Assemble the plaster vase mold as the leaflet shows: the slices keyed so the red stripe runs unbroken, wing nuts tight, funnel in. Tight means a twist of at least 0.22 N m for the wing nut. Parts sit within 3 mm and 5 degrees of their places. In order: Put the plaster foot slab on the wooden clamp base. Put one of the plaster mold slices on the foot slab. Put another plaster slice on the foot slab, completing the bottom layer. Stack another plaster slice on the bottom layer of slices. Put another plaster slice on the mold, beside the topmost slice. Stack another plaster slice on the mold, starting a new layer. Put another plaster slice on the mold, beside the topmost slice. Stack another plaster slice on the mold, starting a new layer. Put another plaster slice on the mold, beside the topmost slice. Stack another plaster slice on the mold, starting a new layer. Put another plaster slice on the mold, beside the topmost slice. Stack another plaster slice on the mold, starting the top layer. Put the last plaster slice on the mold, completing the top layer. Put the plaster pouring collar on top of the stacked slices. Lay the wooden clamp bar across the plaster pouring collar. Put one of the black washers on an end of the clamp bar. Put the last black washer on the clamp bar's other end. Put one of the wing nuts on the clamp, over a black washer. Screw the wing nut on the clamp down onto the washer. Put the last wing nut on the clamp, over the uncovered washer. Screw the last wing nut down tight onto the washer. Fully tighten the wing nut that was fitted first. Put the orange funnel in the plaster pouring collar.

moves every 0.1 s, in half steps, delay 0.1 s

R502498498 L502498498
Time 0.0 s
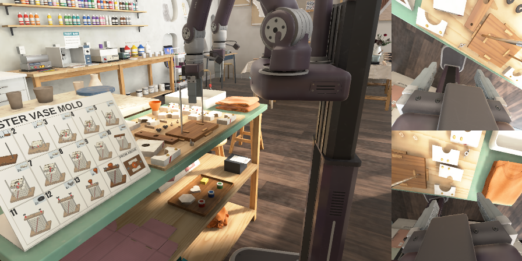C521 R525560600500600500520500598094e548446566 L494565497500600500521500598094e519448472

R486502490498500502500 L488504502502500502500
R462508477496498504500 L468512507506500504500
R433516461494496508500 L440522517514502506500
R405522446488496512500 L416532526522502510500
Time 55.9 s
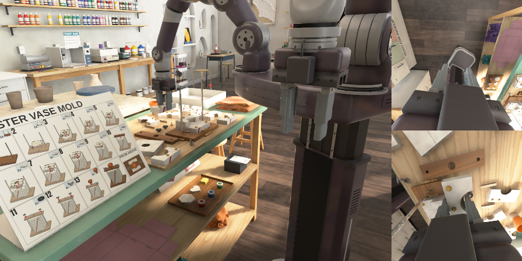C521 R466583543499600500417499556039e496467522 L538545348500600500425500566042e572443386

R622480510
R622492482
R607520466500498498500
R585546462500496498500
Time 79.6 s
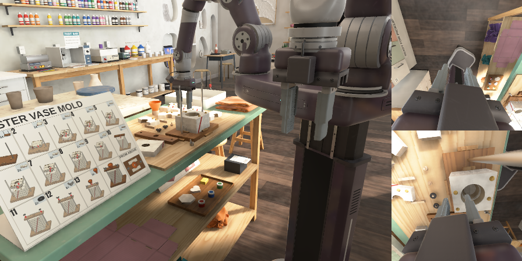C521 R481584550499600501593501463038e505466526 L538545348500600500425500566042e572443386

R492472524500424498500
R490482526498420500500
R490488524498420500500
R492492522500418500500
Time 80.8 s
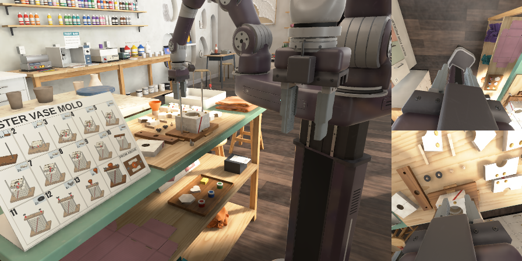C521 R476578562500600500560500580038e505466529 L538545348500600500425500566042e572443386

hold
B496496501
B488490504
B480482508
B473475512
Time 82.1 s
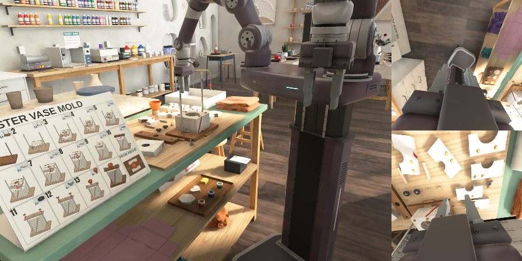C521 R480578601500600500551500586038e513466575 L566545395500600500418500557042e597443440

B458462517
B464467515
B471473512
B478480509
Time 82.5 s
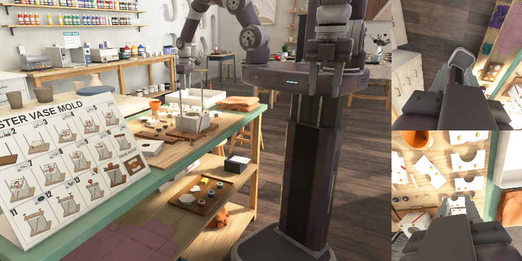C521 R481578618499600499546501589038e515466592 L577545417500600500415500553042e604443461

B486487506
hold
hold
hold
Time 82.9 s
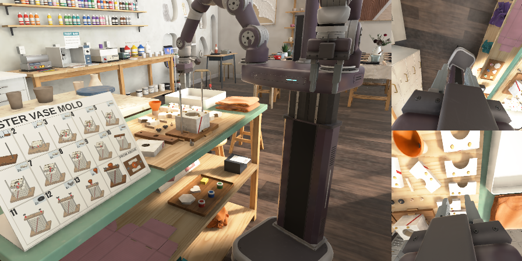C521 R481578623500600499545501589038e515466595 L579545423500600500415500552042e606443466

R498506502500484500500 B500500500
R496516514500464500500
R492526522500444500500
R490532522500428500500
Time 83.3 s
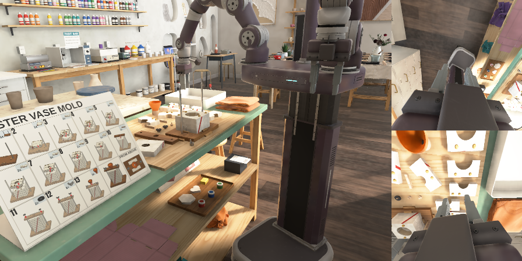C521 R479581624500600500528500596038e513470598 L579545422500600500415500552042e606443467

R488534520500420502500
R488534520502418502500
R488534522502418502500
R488536524502418500500
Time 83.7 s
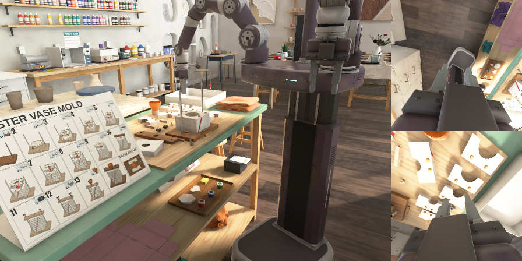C521 R476589629500600500470500595038e509478602 L579545423500600500415500552042e606443467

R488542524500420500500
R490546520500424502500
R492548516502440502500
R496546510502458502500
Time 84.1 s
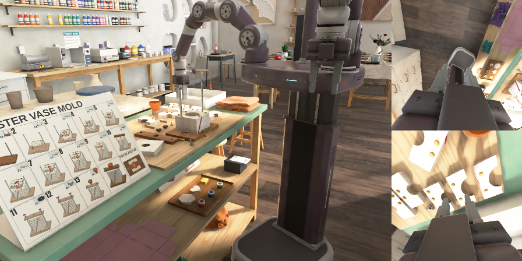C521 R473598633500600499423501564038e506488606 L579545423500600500415500552042e606443467

R498528504502480502500
R500508500502494502500
hold
R502496498500500500500
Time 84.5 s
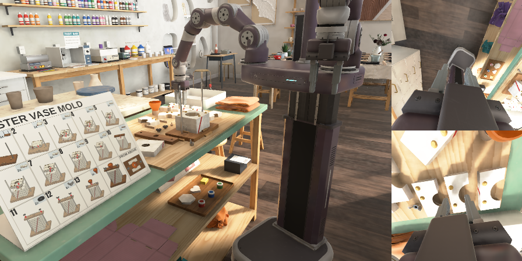C521 R473604634500600500415500552038e505491607 L579545423500600500415500552042e606443466

hold
R502498500
hold
hold
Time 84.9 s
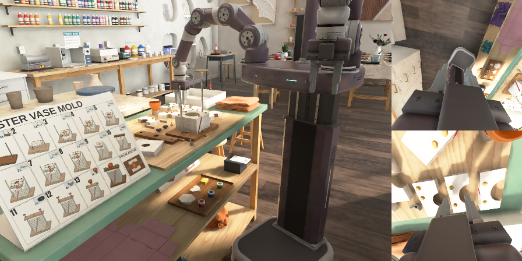C521 R473604634500600500415500552038e505491607 L579545423500600500415500552042e606443467

hold
hold
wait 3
R504512496500502500500
R506526494
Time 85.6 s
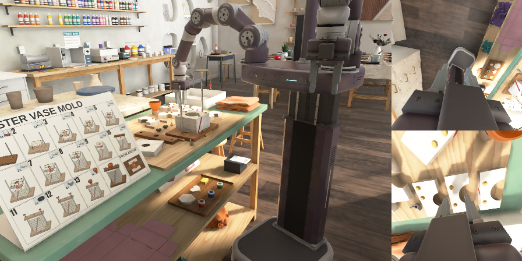C521 R473605634500600500415500553038e505492607 L579545423500600500415500552042e606443466

R506532494
R504530496
R502524498
R502518498
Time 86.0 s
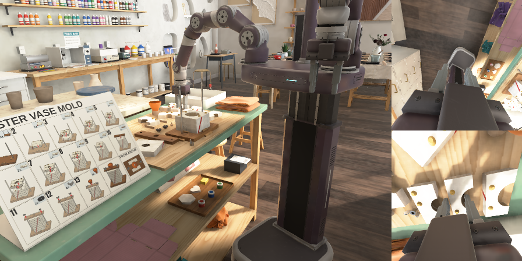C521 R473611634500600500415500553038e504497608 L579545423500600500415500552042e606443467

hold
hold
R502498500
R502498500500500502484
hold
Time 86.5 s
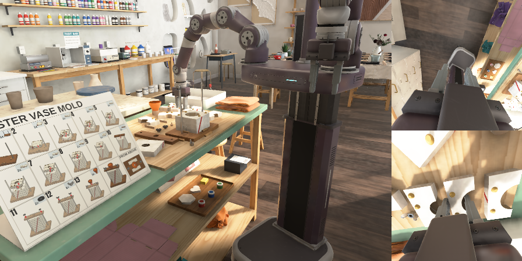C521 R473613634500600500415500553038e504498608 L579545423500600500415500552042e606443466

hold
hold
hold
R502490498
R502480498500500500490
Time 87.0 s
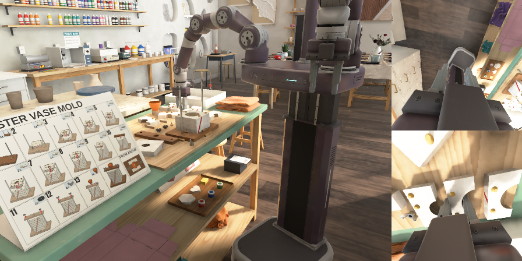C521 R474613634499600500415500553030e504497608 L579545423500600500415500552042e606443466

R502462500
R500452500
R502466498
R502486498
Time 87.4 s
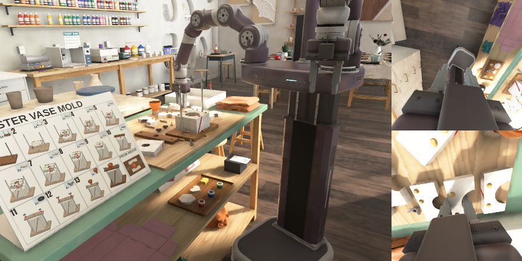C521 R473605634499600500415499553030e505491607 L579545423500600500415500552042e606443466

hold
hold
hold
hold
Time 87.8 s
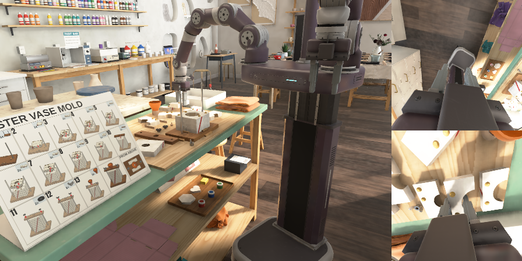C521 R473605634500600500415500553030e505491607 L579545423500600500415500552042e606443467

R504478482
R507460458
R507452426
R510454398
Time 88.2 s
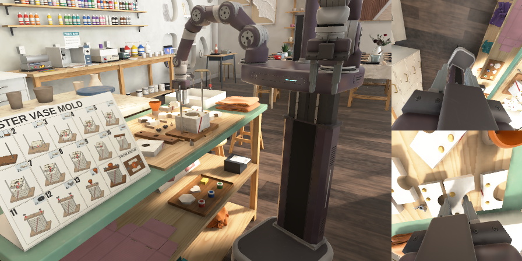C521 R474600628499600501415499553030e506483601 L579545423500600500415500552042e606443466

R514458380
R514464374
R514466374
R516468374498498498500
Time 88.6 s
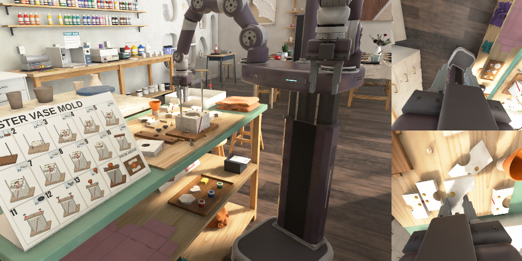C521 R477592603499600501415499553030e506471585 L579545423500600500415500552042e606443467

R516468374
R516470374
R518470374
R522472374
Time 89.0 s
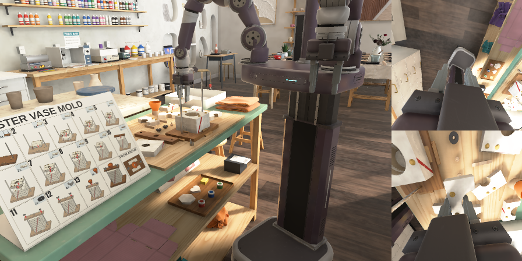C521 R480585576500600501415499552030e509464568 L579545423500600500415500552042e606443467

R530476377
R542480381
R560490393
R572504409498500498500
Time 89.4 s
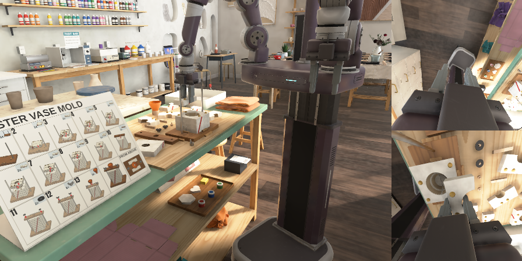C521 R487581550499600501415499552030e515459552 L579546422500600500415500552042e606443467

R565522437
R547530461
R524522482
hold
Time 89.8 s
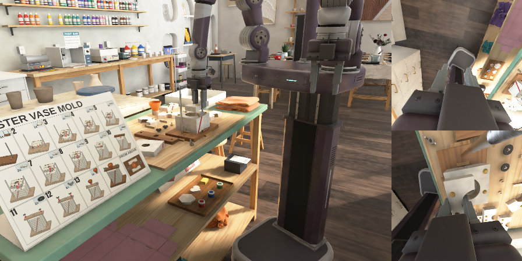C521 R499586538500600501415500552030e516462544 L579546422500600500415500552042e606443467

hold
R502498502
hold
hold
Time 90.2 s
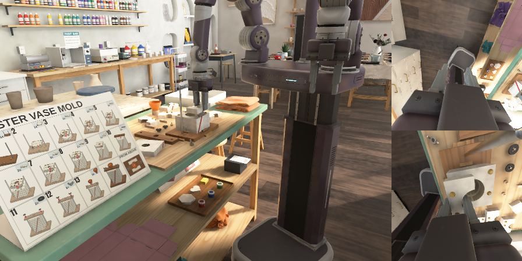C521 R500587538500600500415500553030e516462544 L579546422500600500415500552042e606443467

hold
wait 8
R498506498500500502500
R494516496
R494518496498500502500
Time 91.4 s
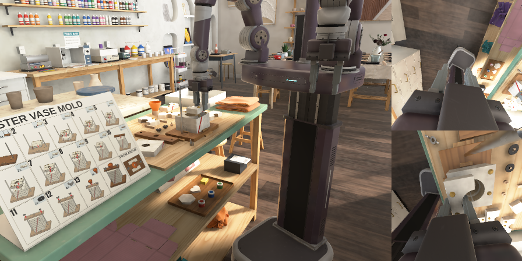C521 R499588538500600500415500552030e515463543 L579545422500600500415500552042e606443467

R496514498498500502500
R498512500
R502512500
hold
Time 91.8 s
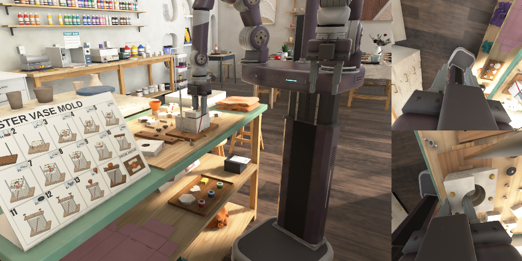C521 R498591537499600500415499552030e512466543 L579546422500600500415500552042e606443467

hold
R504500502
R504500500
R504500500
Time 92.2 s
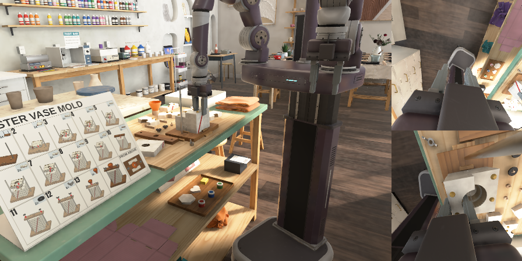C521 R498592537499600500415499552030e513466542 L579546422500600500415500552042e606443466

hold
hold
R502502502500500502514
R502502502500500502508
hold
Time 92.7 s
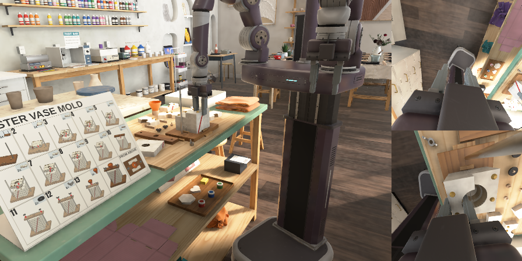C521 R498592537499600500415499552044e513467542 L579546422500600500415500552042e606443466

hold
R502484500
R502460500
R498446508
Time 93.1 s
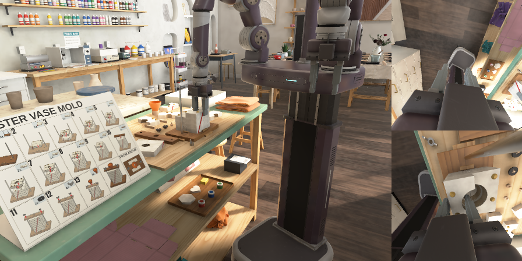C521 R498590537498600500415499552038e515463543 L579546422500600500415500552042e606443466

R490448520500502498500
R469462541500502498504
R447482571
R434502595500502498497
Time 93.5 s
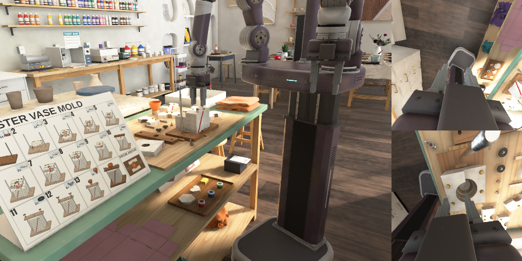C521 R494581543499600499415499553042e517458551 L579546422500600501415500552042e606443466

R432512607
R440518613
R450520619
R458520621
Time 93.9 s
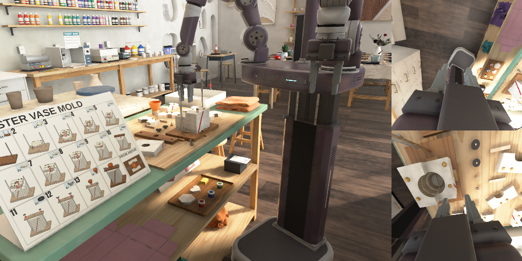C521 R480584565500600498416501554039e508464566 L579545422500600501415500552042e606443466

R462520623
R466522625
R466522625504498502500
R468524625
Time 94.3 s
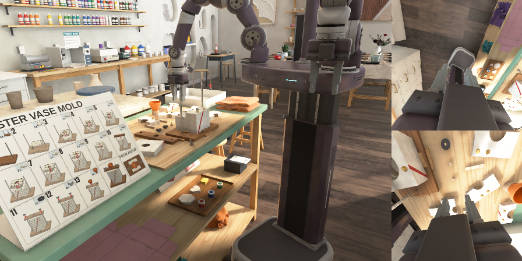C521 R471588591500600499416501554039e504472582 L579545423500600501415500552042e606443466

R468524625
R468524625502498500500
R468524625
R468528623
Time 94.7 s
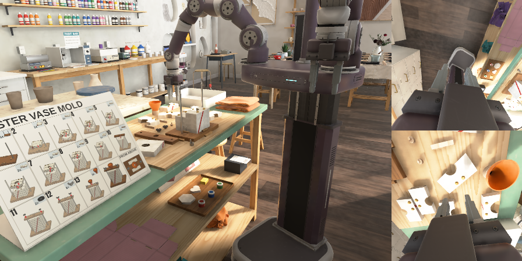C521 R463593618500600499415501552039e501484597 L579545423500600501415500552042e606443466

R470532619
R476538602504498502500
R483542572
R491532542
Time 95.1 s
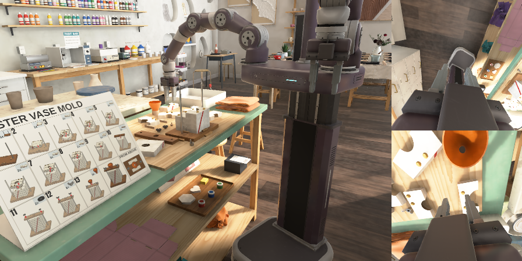C521 R457601641500600499414501552039e500502608 L579545423500600500415500552042e606443466

R498514518
R500502504
hold
hold
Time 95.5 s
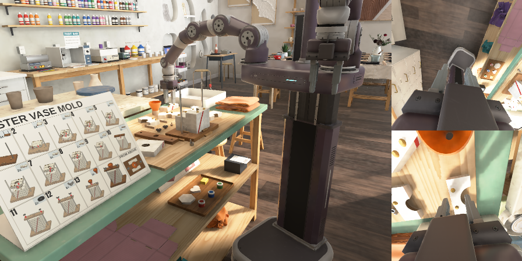C521 R456604644500600500414500552039e499506609 L579545423500600500415500552042e606443466

hold
hold
hold
hold
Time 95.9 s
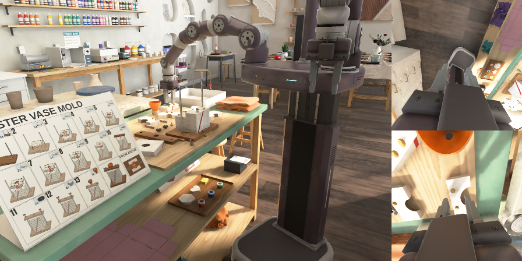C521 R456604644500600500414500552039e499506609 L579545423500600500415500552042e606443466

hold
hold
R502496498
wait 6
R506510502
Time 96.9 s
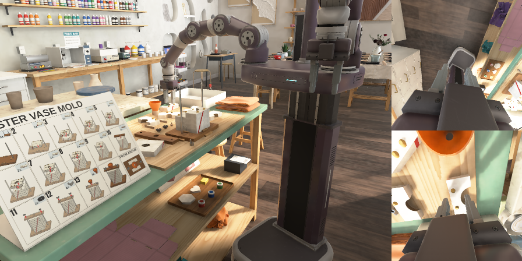C521 R456604644500600500414500552039e499505609 L579545423500600500415500552042e606443466

R508522506
R508530506
R504530502
R502524500
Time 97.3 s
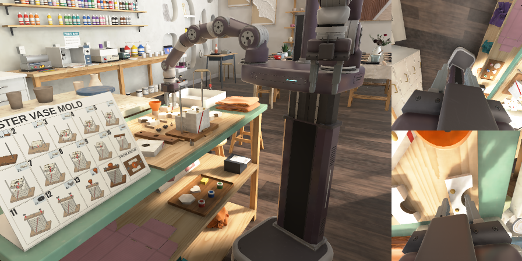C521 R457610645500600500414500552039e500511610 L579545423500600500415500552042e606443466

R502516498500500500500
R502508498
hold
hold
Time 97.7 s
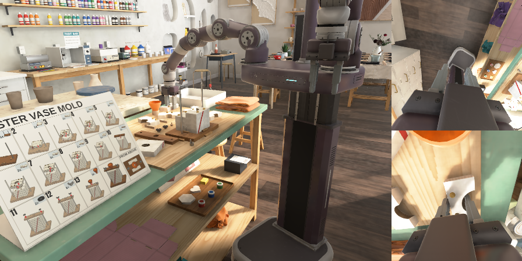C521 R457613645500600500414500552039e499513610 L579545423500600500415500552042e606443466

R502496500500500500483
hold
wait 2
R502496498
R502490498
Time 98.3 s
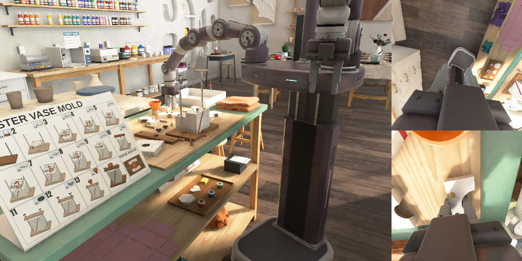C521 R457613645500600500414500552030e499513610 L579545423500600500415500552042e606443466

R502480498
R502462500
R502452500
R502464498
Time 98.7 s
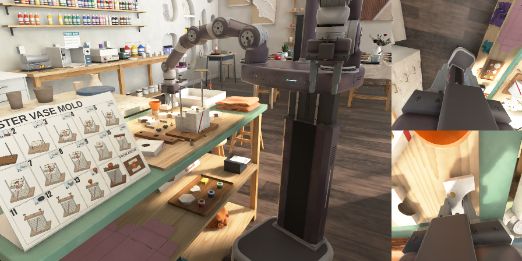C521 R457608645500600500414500552030e500507610 L579545423500600500415500552042e606443466

hold
R502496500
hold
hold
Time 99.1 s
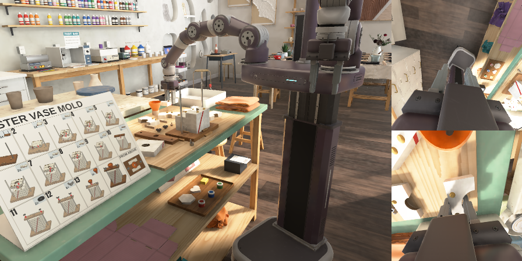C521 R457605645500600500414500552030e500506610 L579545423500600500415500552042e606443466

hold
R506476486500512502500
R513458470500528502500
R521454448500548500500
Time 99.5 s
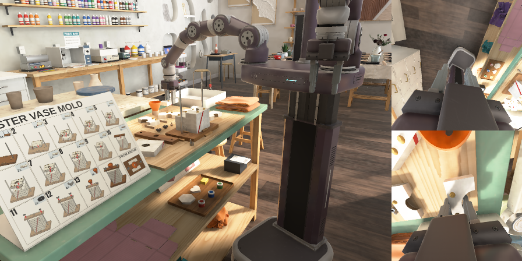C521 R457602644499600500418499557030e501500608 L579545423500600500415500552042e606443466

R527460430498566498500
R531466423498574498500
R529472419498578498500
R527476416498580498500
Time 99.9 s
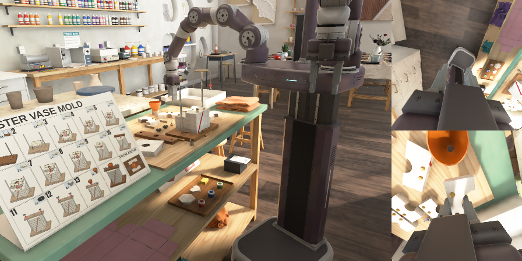C521 R463595630499600501454499589030e502485600 L579545423500600500415500552042e606443466

R526478414498580498500
R524478412498580498500
R522478412498580500500
R522478412498580500500
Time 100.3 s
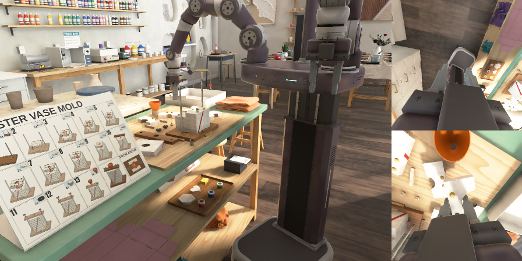C521 R468590612499600501511500599030e504475590 L579545423500600500415500552042e606443467

R522480412498578500500
R522480414498578498500
R524480414498580498500
R522478414498580500500
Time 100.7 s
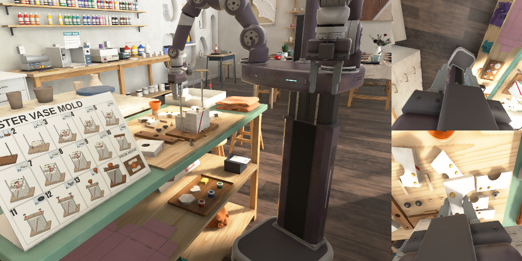C521 R472586593500600500564500576030e506468579 L579545423500600500415500552042e606443467

R522480412498580500500
R522480414498580500500
R522480414498580500500
R522480414498580500500
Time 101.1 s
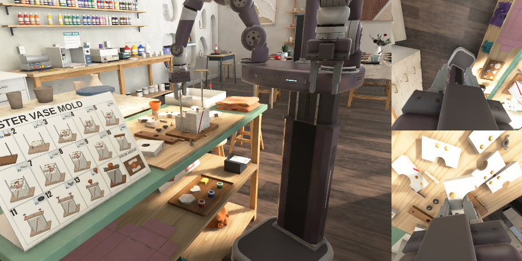C521 R476582575499600500596501527030e509463568 L579545422500600500415500552042e606443467

R522482414498580498500
R521488416498578498500
R519496422498572500500
R515510438498558500500
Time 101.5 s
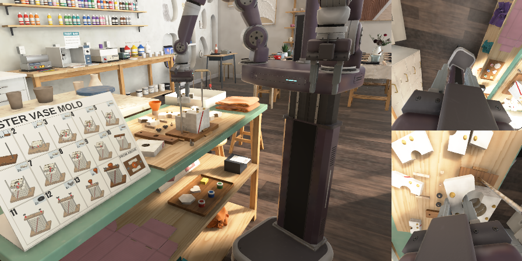C521 R480580557499600500595501470030e512460557 L579545422500600500415500552042e606443467

R511520458498540500500
R506516478498520500500
R504506492498508500500
hold
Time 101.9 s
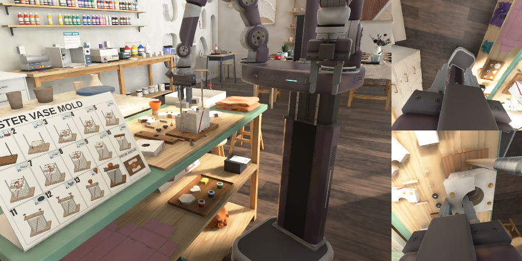C521 R482583549499600500585500448030e511462554 L579546422500600500415500552042e606443467

hold
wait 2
R502498502
hold
hold
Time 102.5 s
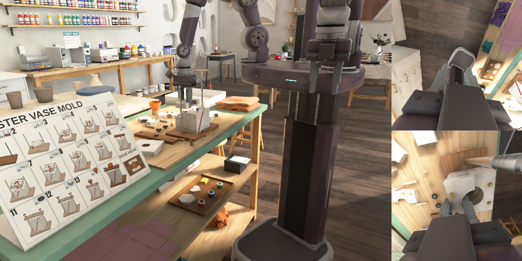C521 R482583549499600499585500447030e510462554 L579545422500600500415500552042e606443467

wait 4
R498508498502500500500
R494518494
R494524494
R498526498
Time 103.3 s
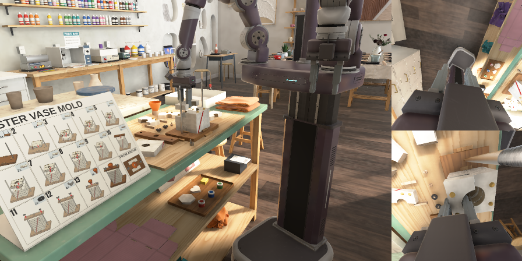C521 R481586548500600500585500447030e508465552 L579545422500600500415500552042e606443467

R502522500
R504516500
R504512500
R504510500
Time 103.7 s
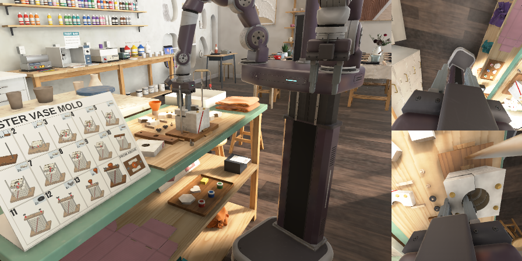C521 R481591548500600500585500447030e505469552 L579545422500600500415500552042e606443467

hold
hold
hold
R502500500500500500514
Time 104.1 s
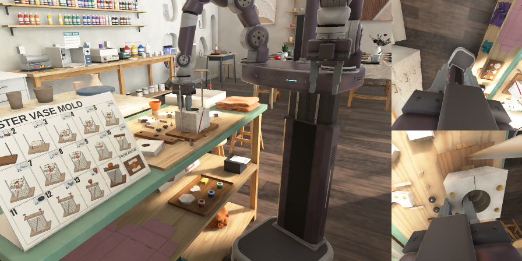C521 R481592548499600500585501447030e505469552 L579546422500600500415500552042e606443466

R502500500500500500508
hold
hold
R502486502
